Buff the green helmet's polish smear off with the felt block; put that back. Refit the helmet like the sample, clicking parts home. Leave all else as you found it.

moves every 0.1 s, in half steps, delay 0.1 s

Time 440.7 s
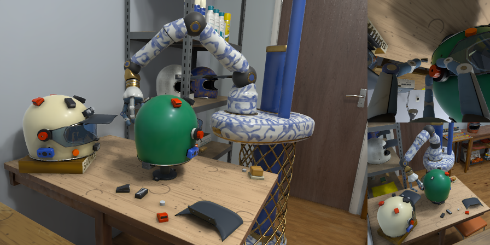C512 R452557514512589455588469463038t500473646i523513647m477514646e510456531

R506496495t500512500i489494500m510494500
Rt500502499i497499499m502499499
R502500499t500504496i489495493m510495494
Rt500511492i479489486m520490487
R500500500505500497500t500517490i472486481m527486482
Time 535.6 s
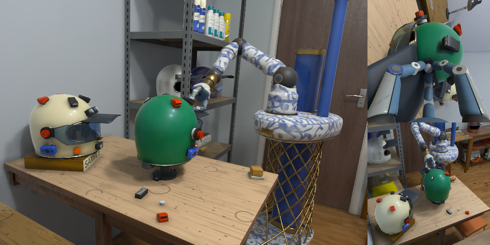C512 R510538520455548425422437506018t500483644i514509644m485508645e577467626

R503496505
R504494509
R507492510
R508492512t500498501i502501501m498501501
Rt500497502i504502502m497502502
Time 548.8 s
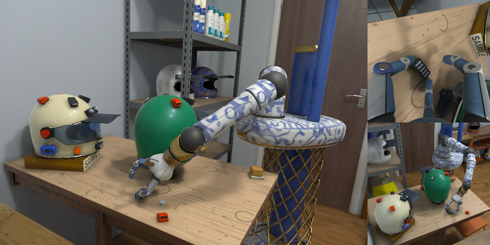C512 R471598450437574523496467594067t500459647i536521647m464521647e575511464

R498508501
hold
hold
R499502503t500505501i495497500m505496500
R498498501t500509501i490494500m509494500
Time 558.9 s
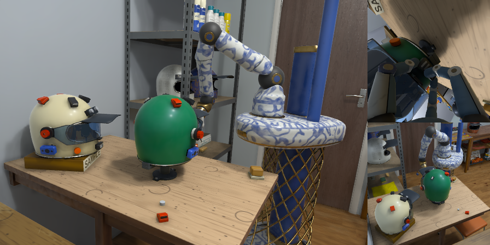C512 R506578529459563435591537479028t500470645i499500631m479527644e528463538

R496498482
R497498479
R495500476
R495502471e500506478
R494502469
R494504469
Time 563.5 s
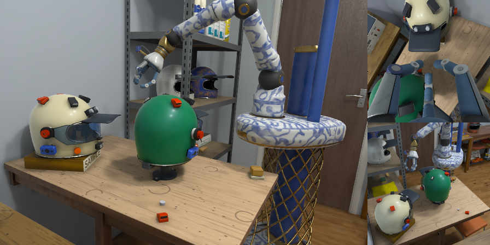C512 R452516531444579475534549580026t500479647i518510646m482510646e557439518

R484486392509470505500
R490492392509470505500
R496500389511470504500
R500504389510470502500
R508508390510470502500e501520464
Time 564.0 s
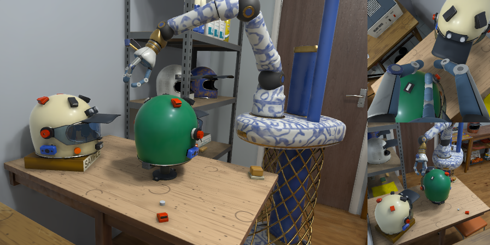C512 R449514501450580468508541591026t500479647i518510646m482510646e558442510

R513514392509470500500e502522462
R519522391511470499500e501524464
R521526395510472498500e501526464
R526532401510472498500e501528464
R533540402510472498500
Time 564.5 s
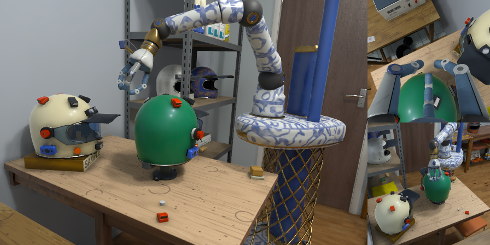C512 R453519472460584464483532593026t500479647i518510646m482510646e558448500

R537548405511474495500
R538552409513474494500
R542558416512476492500
R544564424514478491500
R546572434514480491500
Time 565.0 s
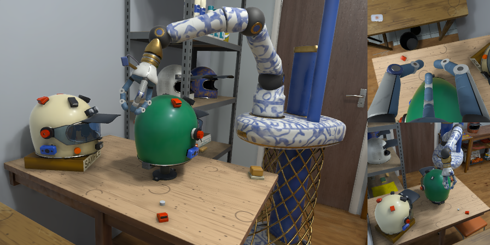C512 R464534448473590466463523590026t500479647i518510646m482510646e558458490

R549578439515480490500
R549584450515482490500e503558459
R546588458515486489500
R545594470516488488500
R542598482519490489500
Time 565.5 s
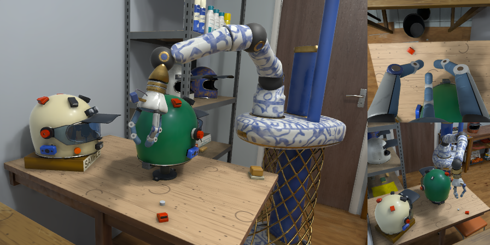C512 R477556434487596476451514586026t500479647i518510646m482510646e558472480

R540602492519494489500
R538602500519496489500
R531600514519500489500
R525590519516502492500
R516556515511502495500
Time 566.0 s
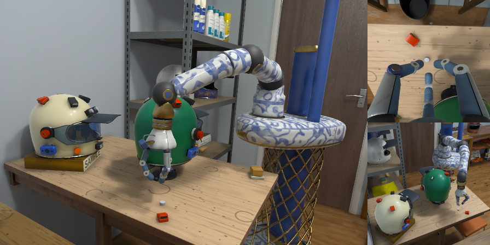C512 R488584435498600494449504586026t500479647i518510646m482510646e556490475

hold
R501500502
hold
R500500500
R502512504502500499500
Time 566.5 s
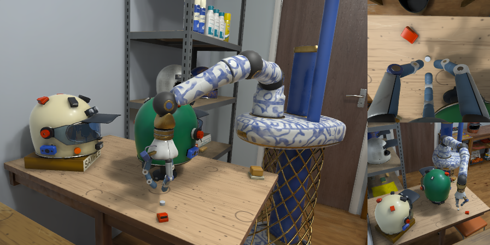C512 R489589436499600497449502586026t500479647i518510646m482510646e556495474

R504522509504500498500
R503518507504500498500
hold
hold
hold
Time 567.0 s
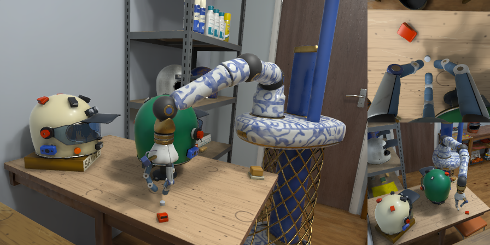C512 R490592437500600499449501586026t500479647i518510646m482510646e555497474

hold
R502508499
R504520498500502500500
R503534496
R503542496
R502540499
R501530502
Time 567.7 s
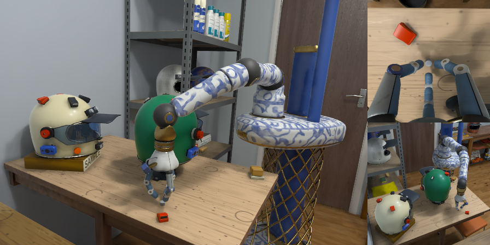C512 R490598436500600499450501586026t500479647i518510646m482510646e554502474

R500518500
R500508500e505510497
R500504500
hold
hold
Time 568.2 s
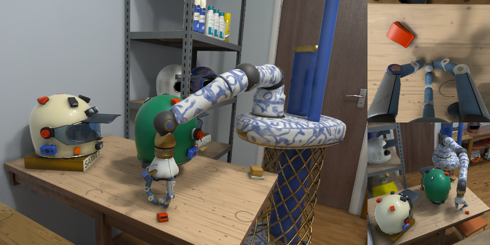C512 R490603436500600499450501586025t500480646i518510646m482511646e554505474

R500502500t500502500i498499500m502499500
Rt500508500i493496500m507496500
R499500503t500504500i497498500m503498500
R499500503t500504499i494497498m505497498
Rt500507496i490495495m510495495
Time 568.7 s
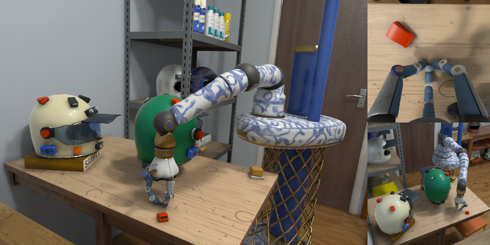C512 R490603437500600499450501586017t500484647i514508646m485508646e554505474

Rt500509496i488493494m512493494
R500500500
Rm510494495
R500496500
R500488500
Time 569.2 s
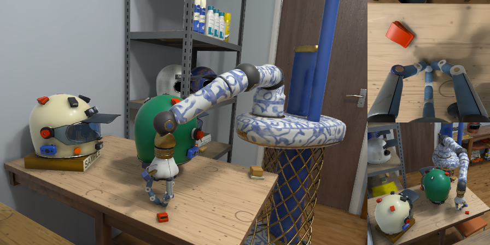C512 R490603437500600499450501587013t500486646i512507646m487507645e554505474

R500470500t500508496
R500454500
R500454500
R501464502
R500480500
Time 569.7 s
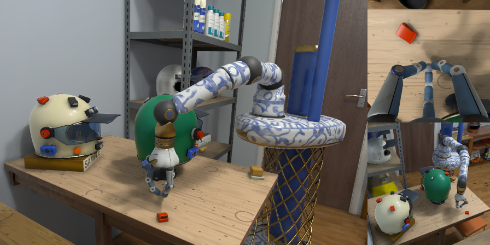C512 R490594437500600499450501586013t500486646i512507646m487507645e555499473

hold
hold
hold
R504484503499502498500
R506466504497504499500
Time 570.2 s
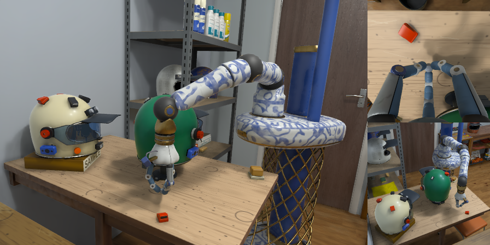C512 R490592437500600499450501587013t500486646i512507646m487507645e556498473

R509436505494506501500
R512410507492508502500
R514394511492508502500e537414507
R515392517491510500500e536418511
R514392520491512500500
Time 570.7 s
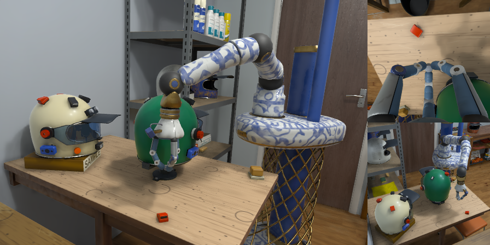C512 R493571439499600492455507589013t500486646i512507646m487507645e562481474

R514388524489512501500
R514390529489512501500
R512394534488514499500
R511398541487514500500
R511400550487516500500i490495494m509493495
